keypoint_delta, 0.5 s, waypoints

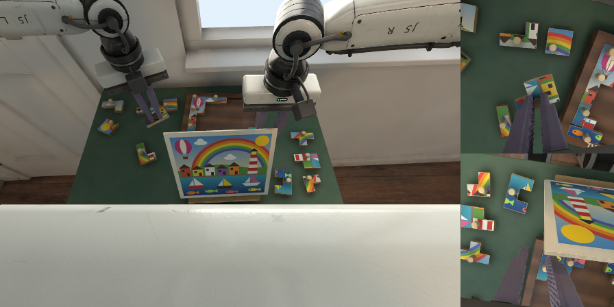R 87 423 274, -1 100 1, -100 -1 -3, 27. L -202 444 354, 0 100 0, 91 0 42, 10. Base. Head 0 62. Camera 523, 0 88 47, 100 0 0

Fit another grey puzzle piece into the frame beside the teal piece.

R598505444502499503502500494 L610501494481499504521499492 B500500500 E499500
